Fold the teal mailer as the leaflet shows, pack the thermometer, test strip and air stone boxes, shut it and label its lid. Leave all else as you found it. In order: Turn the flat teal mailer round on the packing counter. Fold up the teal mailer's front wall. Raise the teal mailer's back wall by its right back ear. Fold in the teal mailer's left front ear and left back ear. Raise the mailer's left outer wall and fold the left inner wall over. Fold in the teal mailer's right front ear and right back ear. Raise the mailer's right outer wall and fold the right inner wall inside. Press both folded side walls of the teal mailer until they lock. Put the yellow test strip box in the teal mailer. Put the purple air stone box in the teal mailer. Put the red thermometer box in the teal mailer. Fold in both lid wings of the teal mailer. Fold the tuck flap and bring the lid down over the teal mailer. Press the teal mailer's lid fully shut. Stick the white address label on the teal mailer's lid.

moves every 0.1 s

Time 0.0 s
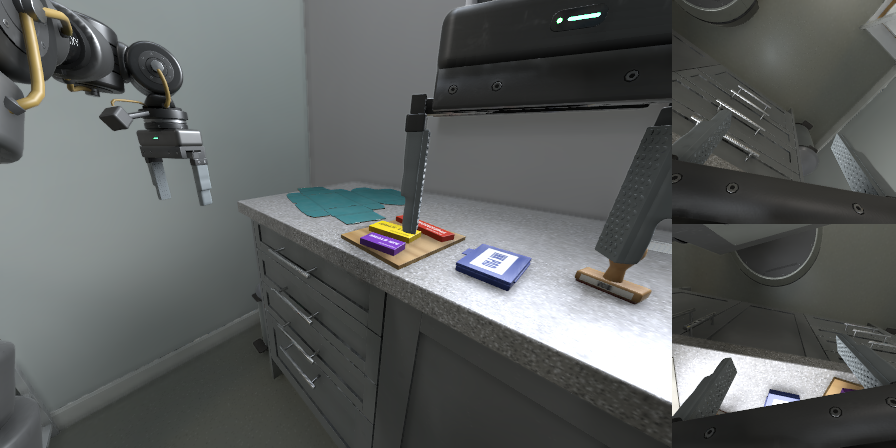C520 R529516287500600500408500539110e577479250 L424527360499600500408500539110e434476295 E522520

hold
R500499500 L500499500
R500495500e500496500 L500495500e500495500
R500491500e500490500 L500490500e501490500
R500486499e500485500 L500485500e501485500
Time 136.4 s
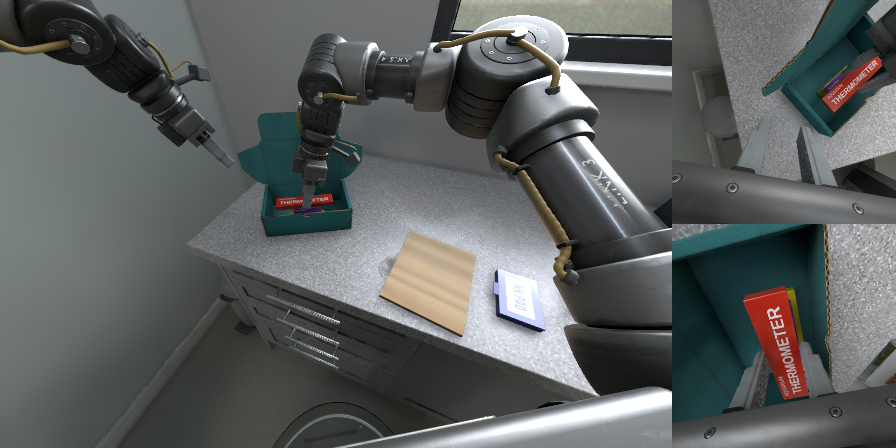C544 R480591364477597496513499401033e549517330 L438563367532591527568498427030e390496288 E492544

R500526500
R502519499
R501510499
hold
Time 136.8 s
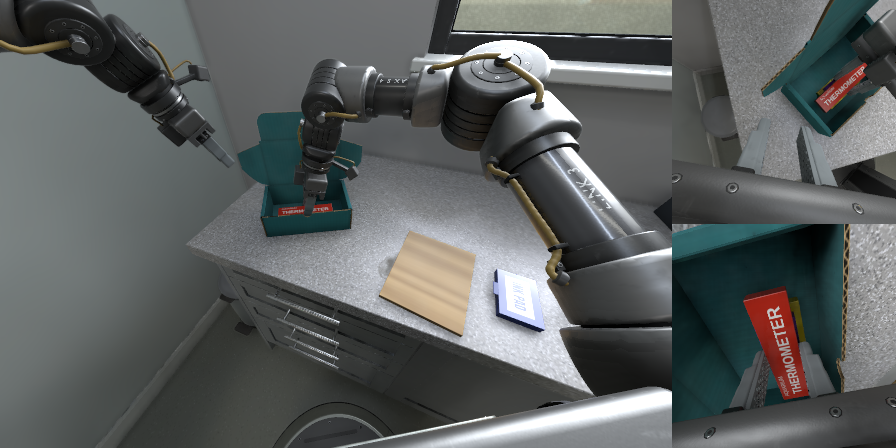C544 R480598364476597497513500401033e550522333 L438563367532591527568498427030e390496288 E492544

hold
R500501500500500500510
hold
hold
hold
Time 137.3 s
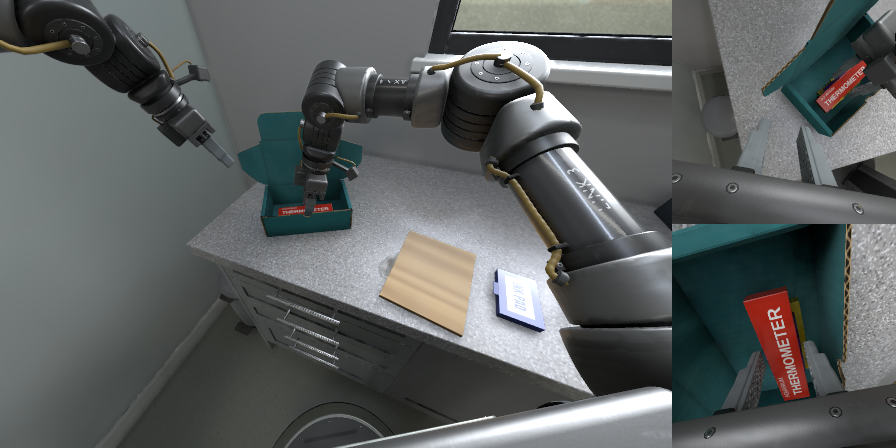C544 R480598363476597497513500401043e550523333 L438563367532591527568498427030e390496288 E492544

hold
hold
R500493500
R500482500
R502468500501497500500
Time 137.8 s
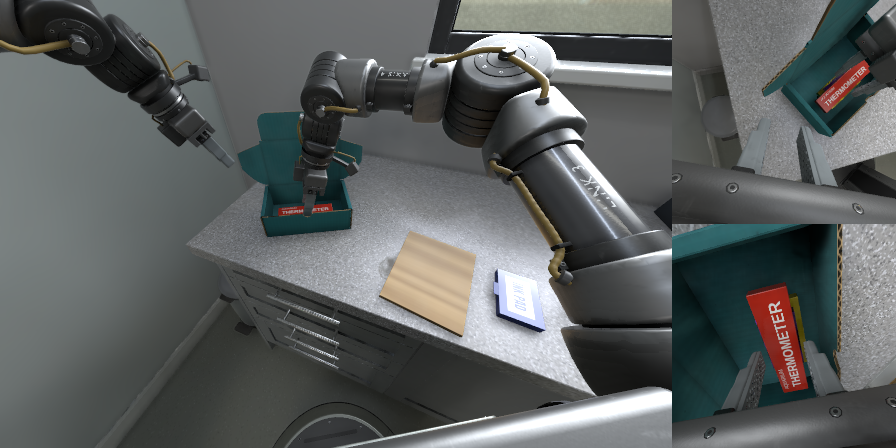C544 R480595363476597497513500401043e550521332 L438563367532591527568498427030e390496288 E492544

R505457501504492500500
R511458503507483499497
R517469505510473498500e508470486
R521480507512466498500e513474488
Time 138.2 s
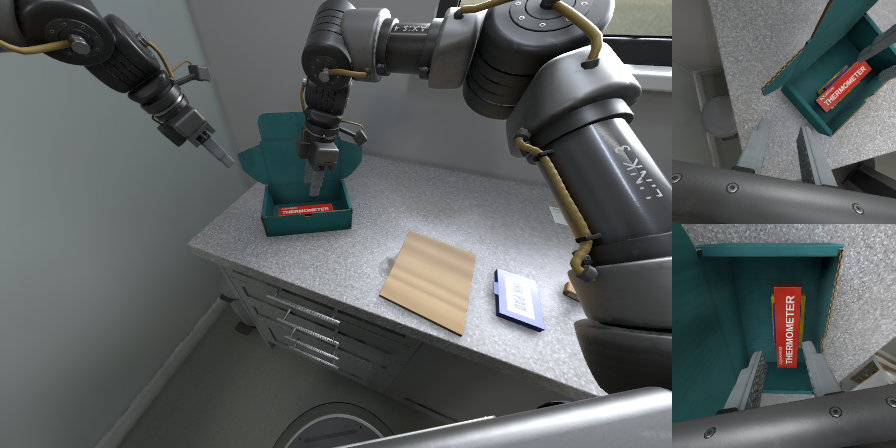C544 R484580365478597500534508406040e551510328 L438563367532591527568498427030e390496288 E492544

R523487508513463498500e517479490
R523490508513463498500e519483492
R522491508513463498500e520484492
R522490509514463498497e521485491
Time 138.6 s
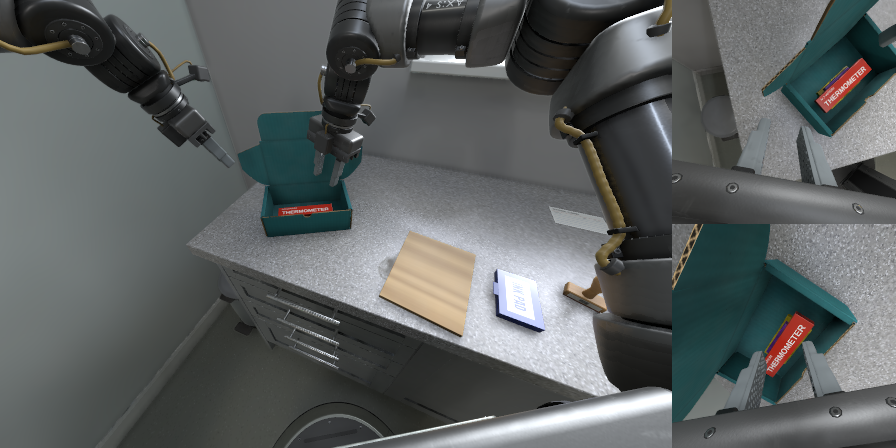C544 R494575368479597507580522444037e558502324 L438563367532591527568498427030e390497288 E492544

R522490508513463498500e522486491
R522490508513463498500e523487490
R522490508513464498500
R522491508514464498497
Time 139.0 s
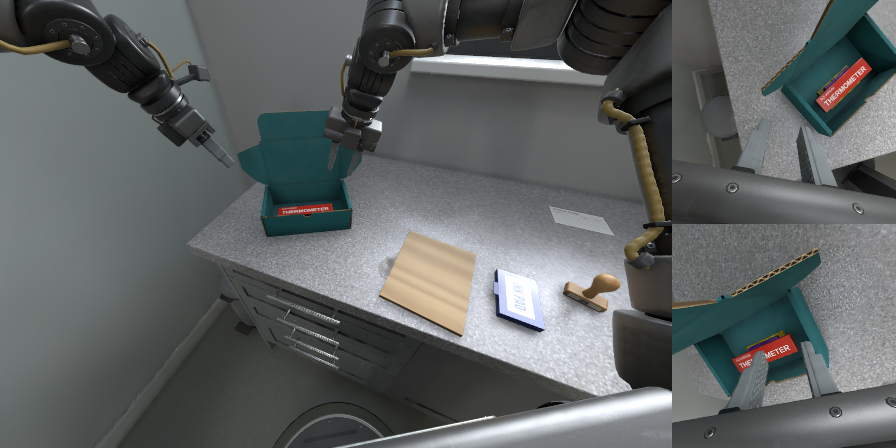C544 R503571372476596514597525494034e567497320 L438563367532591527568498427030e390496288 E492544

R521490508514463498496
R521490507514463498500 L500500501500502500500
R521490507513463498500 L500501504500507500500
R521490507513463498500e525499494 L499502508501512499500
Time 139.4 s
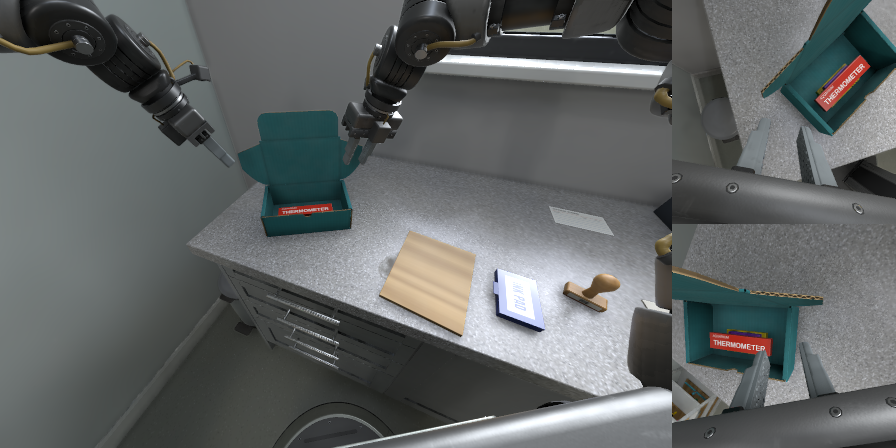C544 R512567375470594518587519546033e577493316 L438563368533591525564498423030e391497289 E492544

R521491508513463498500e525504498 L499502510501515499500
R518492509512463499497e523507500 L499502510501516499500
R515493511511462500496e517509503 L500502510501516499500
R511496513510461500500e508511506 L500502510501516499500
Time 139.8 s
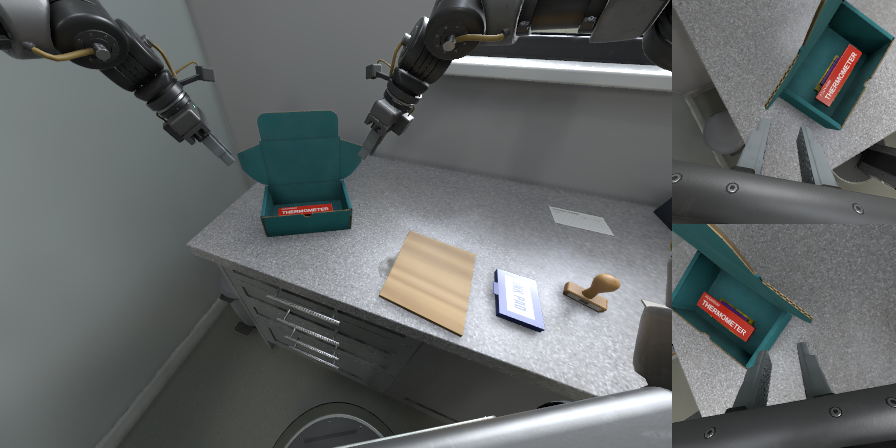C544 R518564378462591515551507586029e585496316 L438564372540590518545498411030e394499292 E492544

R506498517508461501500e496513511 L498502510501516500500e512510515
R501502519505463502500e483514515 L498502510501516500500
R498503520503466502500 L498503510501516499500
R497504517502471502500 L499503509501515499500
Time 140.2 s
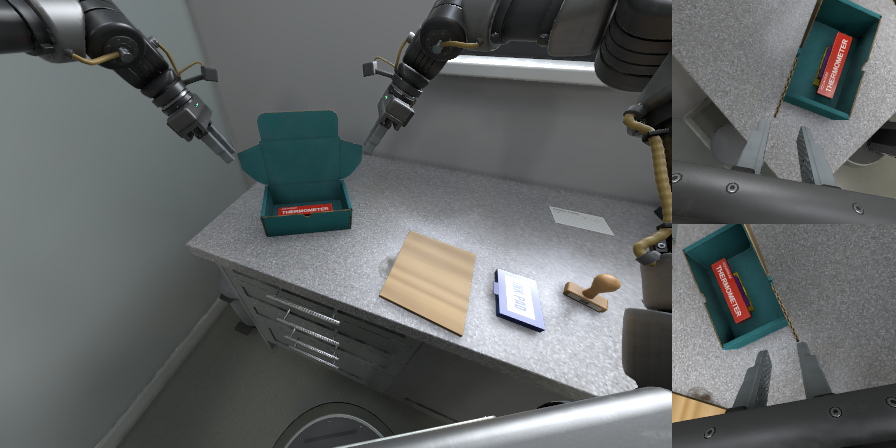C544 R519565385456590503509502600029e580501321 L437565375543590511527499404030e400502298 E492544

R497502512502478501500 L499502508501514499500
R498501507501486501500 L500500505501510499500
R500500503
L500500500500501500500
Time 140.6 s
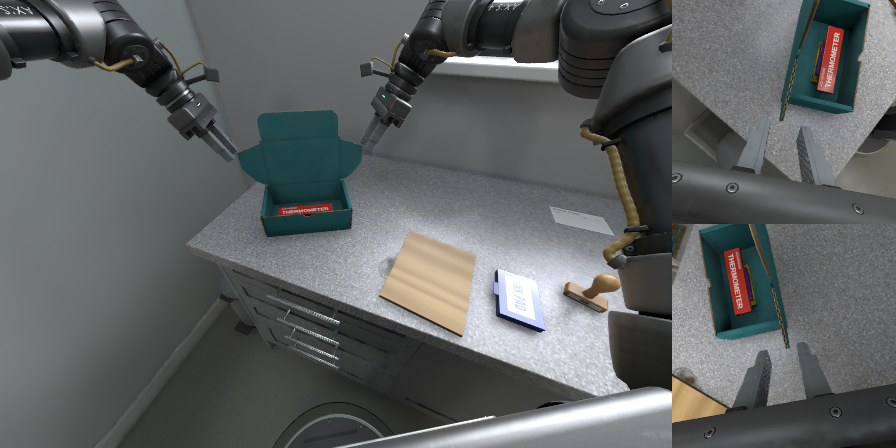C544 R519565388455589494487500599029e572503324 L437565378545589506513500401030e404504301 E492544

R500500500501500500500
R500500500
hold
R499501500499500500497 L501501500500500500496
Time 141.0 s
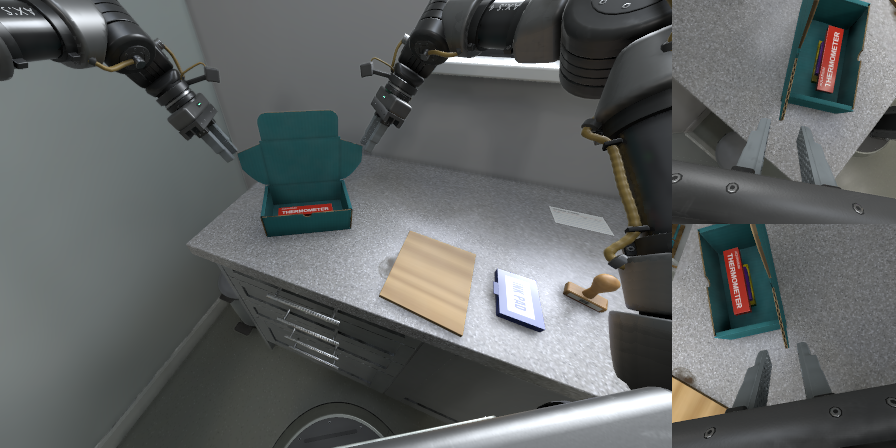C544 R519565389455589494487500599029e572503324 L437566378545589505513499401030e405504302 E492544

R495510500499499500500 L505510502
R491521500498499500500 L510519504499500500493
R488526500498499500493 L513525504
R489524500 L512524503499500500493
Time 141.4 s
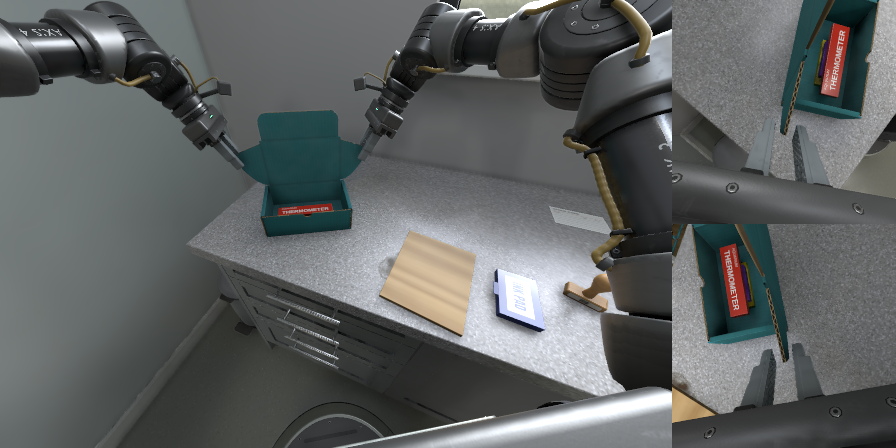C544 R515573389455589491486502599019e570507326 L441573379545589504513498401015e405508304 E492544

R493514499500500500493 L507514501
L503504499500500500495
R499499499501500500495
L500499499501500500497
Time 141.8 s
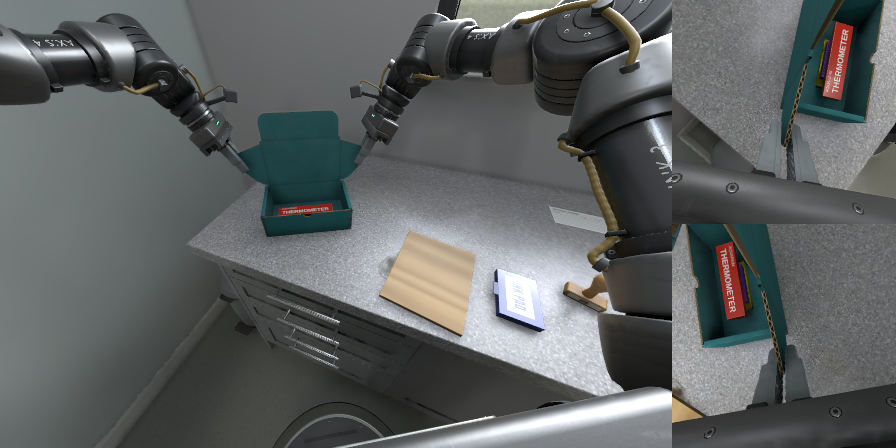C544 R514575389455589492486502599005e570509328 L442575379545589504513498401003e406509305 E492544

R500500500500500500497
L499501500500500500497
hold
R500500499500501500500 L500501500500499500500
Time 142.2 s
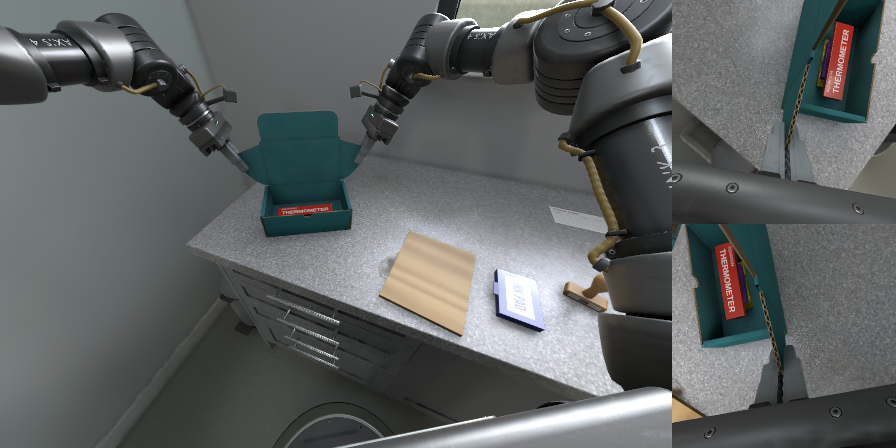C544 R514575388455589492486502599002e570509328 L442575379545589505513499401002e405509305 E492544

R500501497500506500500 L500501498500493500500
R500500495500513500500 L501501495501487500500
R499500491501521500500 L503501491501479500500
R499500488501527500500 L504501489502473500500
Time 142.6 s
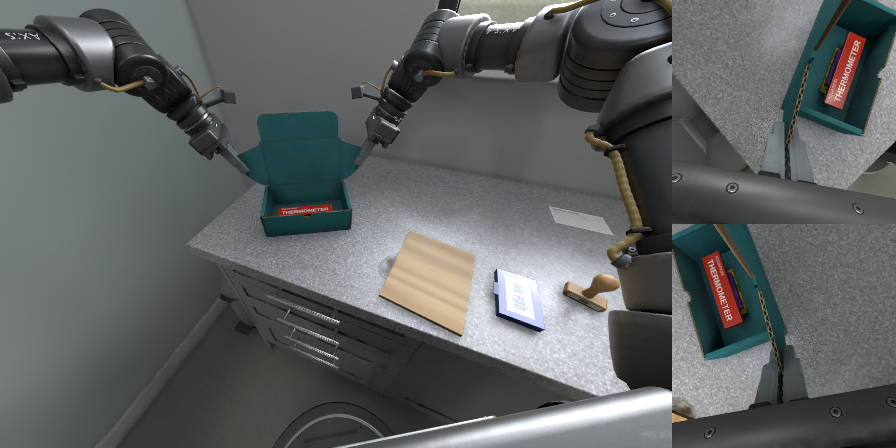C544 R514575387455589500502501600002e577507326 L443575377543589512529499404002e399508302 E492544

R497500487501531501500 L506501488502469500500
R496501487501533501500 L507501488501467500500
R494501487501533501500 L508501490501467499500
R493501488501532501500 L509501490501468499500
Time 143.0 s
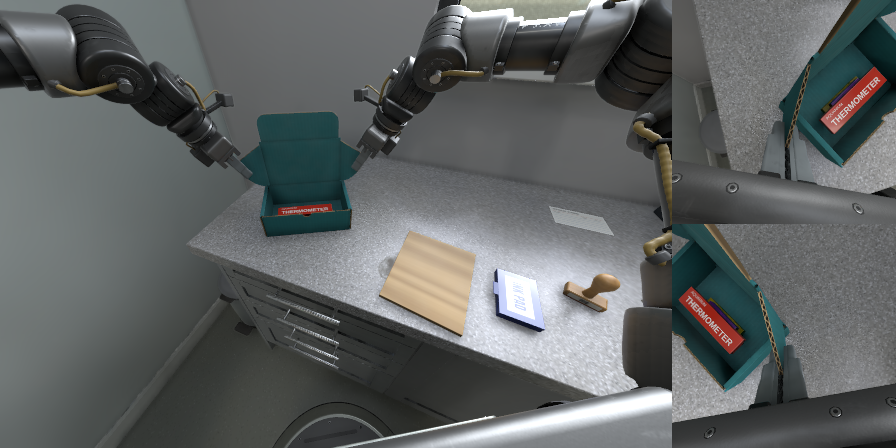C544 R512575381461589525550498586002e587506323 L446575372532589534571502430002e389507296 E492544

R491501488501532501500 L511501491501468499500
R490501489501533501500 L512501492501468499500
R489501490501533501500 L513501494502467499500
R489501492501533502500 L513501495502467499500
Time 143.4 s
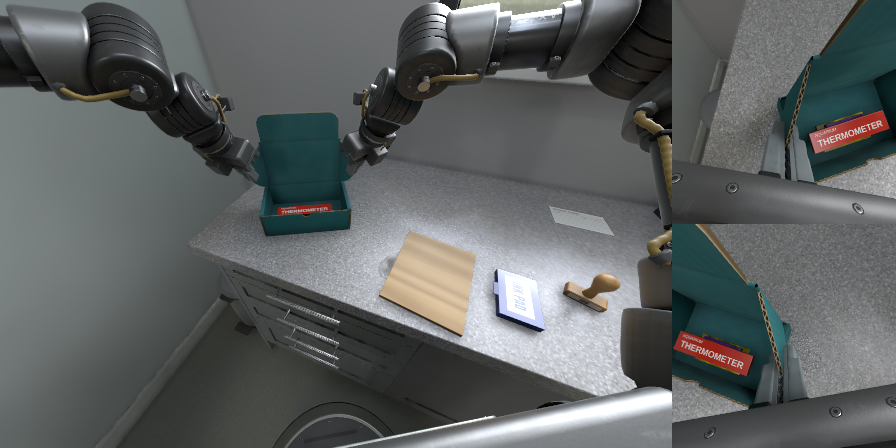C544 R509576377474587542583498555002e583503322 L450576369514587547595502468002e393504296 E492544

R488501493501533502500e462488500 L514501496502467499500
R487501494500533502500e456489499 L514501498501468499500
R487501495500532502500e452492498 L513501499501468498500
R488503495503530502500 L512503499504470499500
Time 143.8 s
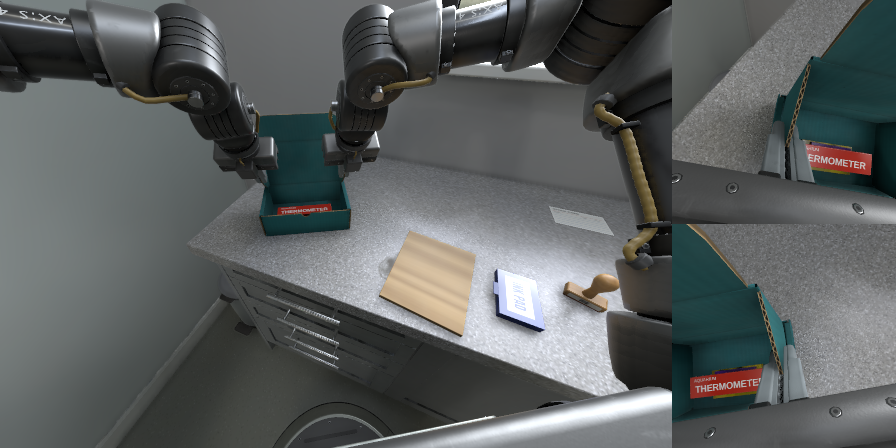C544 R504576374493586551599500513002e566499322 L455576368493586551599500513002e408501301 E492544

R493508493513518503500 L508508496514482500500e528496505
R499514490524506503500 L503513491525495503500
R503517489529497502500 L500517488529503506500
R504518490528495502500e468503499 L499517490528505507500e534500507
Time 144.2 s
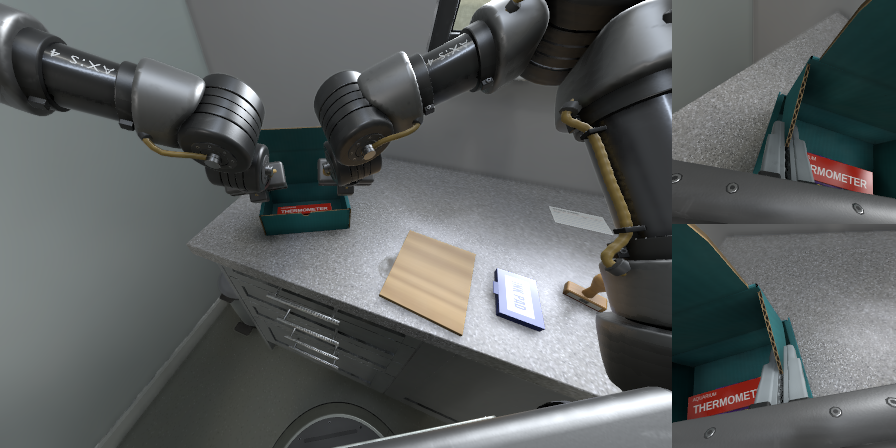C544 R503581371494564576600503506002e557499322 L457581365487565575598497520002e416501303 E492544

R504516494523494500500e459500495 L498515494523506507500e542499507
R504512496517494499500e461502495 L498511496517506506500e541499505
R502507497509496499500 L499506498508503504500
L500502499503501502500
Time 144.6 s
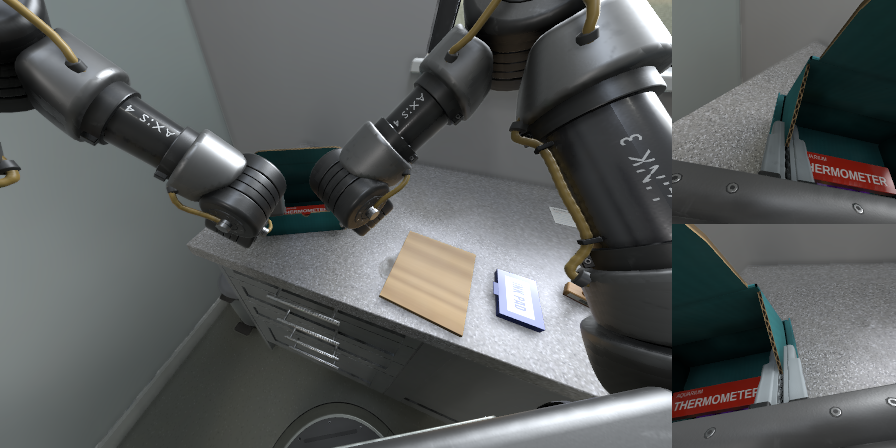C544 R504584370489547588599500513002e543501320 L456585363489547588599500513002e431501305 E492544

hold
R500501499499500500500
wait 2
R501501499499500500514
hold
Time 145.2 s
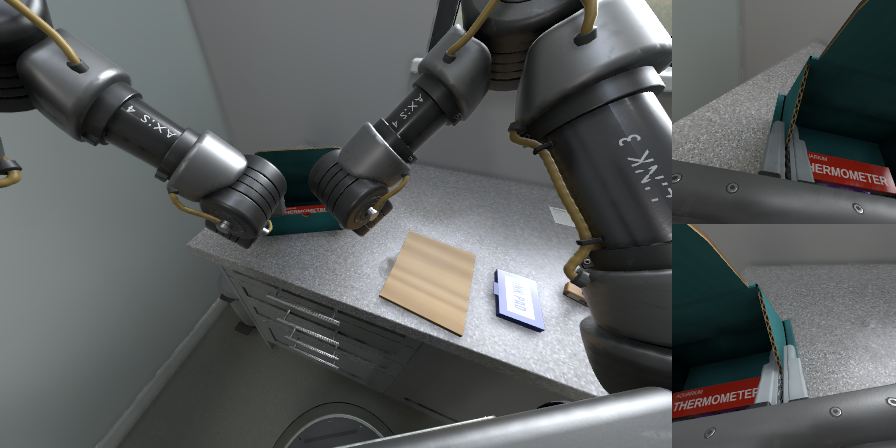C544 R504584369489547588599500513003e543501320 L456585363489546588599500513002e431501305 E492544

hold
hold
hold
hold
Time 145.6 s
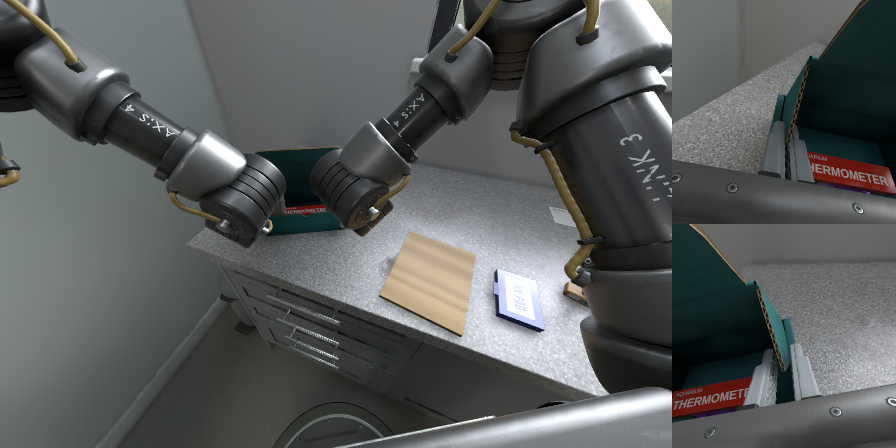C544 R505585369489547587599500513016e543501320 L456585363489547588599500513002e431501305 E492544

R500500496500499500500e498497497
R501500489500497500500e491490490
R503499480500496500500e488485485
R506498471499495501500e489485484
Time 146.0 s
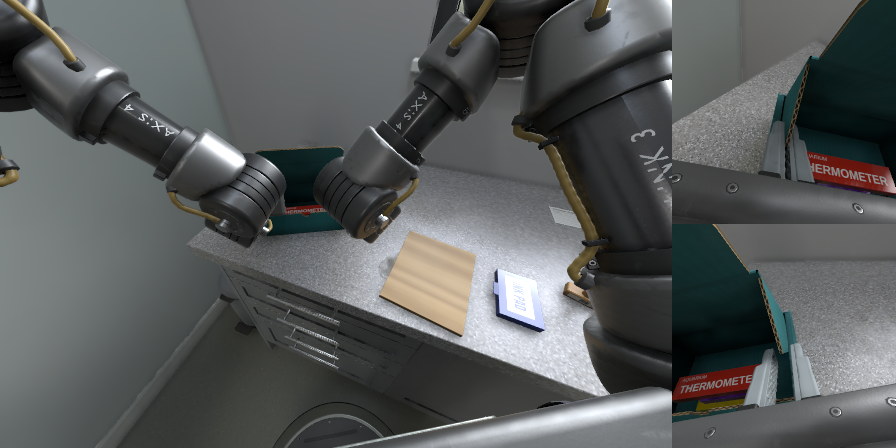C544 R505584364485547587599500517016e540497317 L456585363489547588599500513002e431500305 E492544

R512497474493499505500e513484490
R522495487485508511500e556487503
R527494499478515515500e583492508
R526493503475518517500
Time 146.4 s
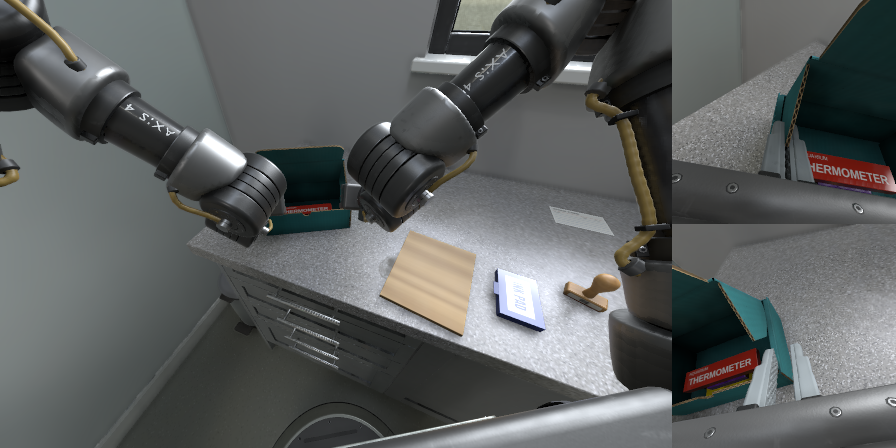C544 R512583359486559579599515507016e557492316 L456585363488547588599501513002e431501305 E492544

R519491504474519518500
R511490503475519518500
R506490503476519517500
R505489503476520517500
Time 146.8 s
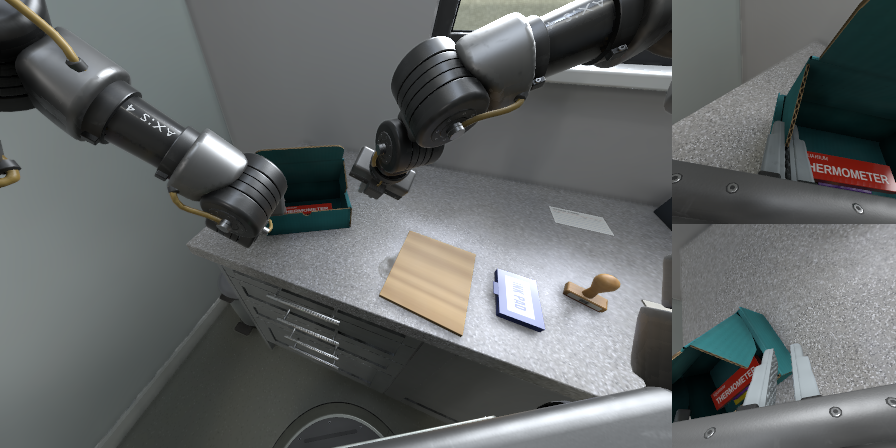C544 R518579360486582556587536468016e580493315 L456585363488547588599501513002e431501305 E492544

R503489503475520517500
R502489503475521518500
R501488502475520517500
R502488503475520517500
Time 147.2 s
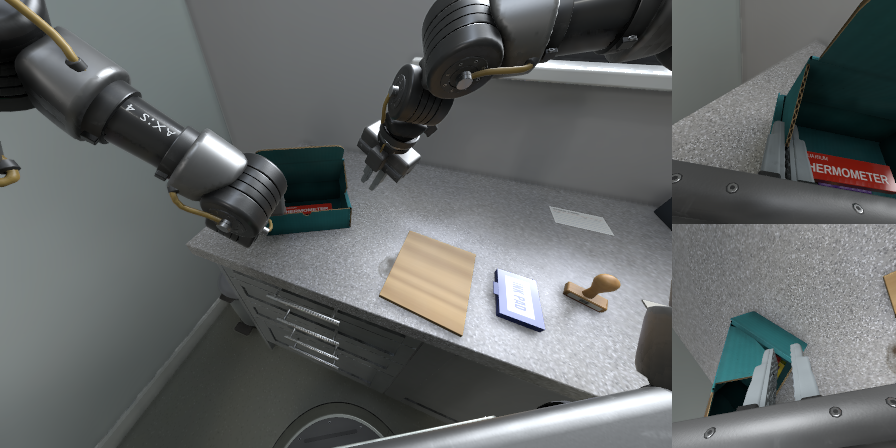C544 R519575361479592533567539437016e590497315 L456585363488547588599501513002e431501305 E492544

R501486503476520517500
R499485504476521517500e514513504
R497483506476521517505e510513505
R494480508476520517500
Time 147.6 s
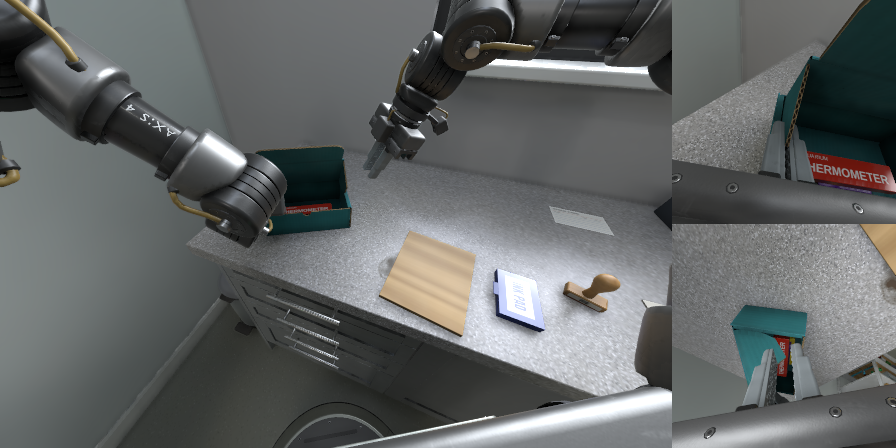C544 R518568364460591508533522408021e595502317 L456585363488547588599501513002e431501305 E492544

R487475513479518514520
R478469519483515510500
R468467522490510505518
R460469523497505500500
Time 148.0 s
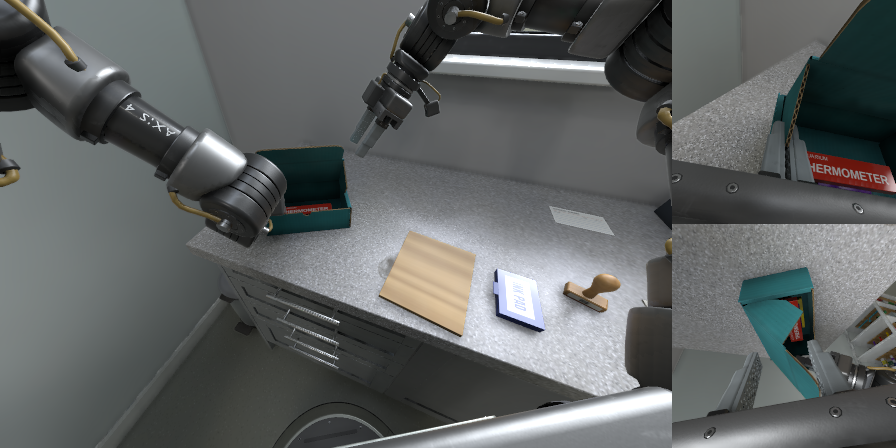C544 R509555371450586498513505401053e587503321 L456585363488547588599501513002e431501305 E492544

R453478517501502497505
R446490506
R447501495
R452505490501500499500
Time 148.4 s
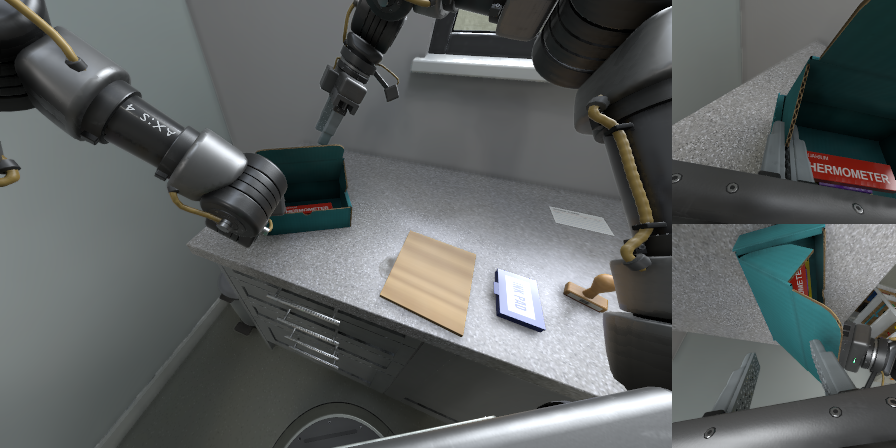C544 R489552373452588499513506401056e565500323 L456585363488547588599501513002e431501305 E492544

R462506486501500500500
R471508482e492501501
R478510481
R480514481
